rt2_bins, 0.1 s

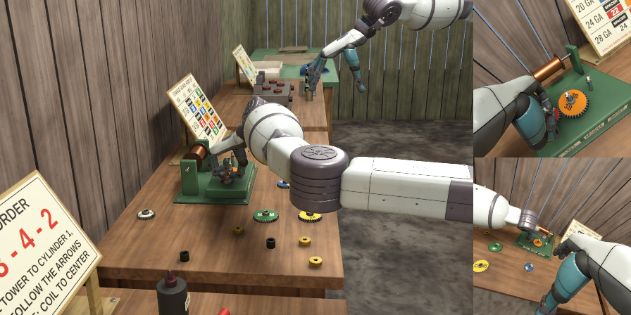R 618 -315 1170, 0 0 -100, 100 0 0, 119, tips 21 -14 152, 30 130 154, 6 130 155. L 925 -178 900, 2 -6 -100, -100 -5 -1, 5, tips 25 -41 133, 27 -78 136, 8 -55 80. Camera 427 1154 1483, 31 -89 -34, -95 -32 -4

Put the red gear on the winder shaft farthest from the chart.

0 128 128 128 128 128 128 0 128 128 128 128 128 128 128 128 128 128 128 133 128 128 128 233 128 132 128 128 125 127 128 128 129
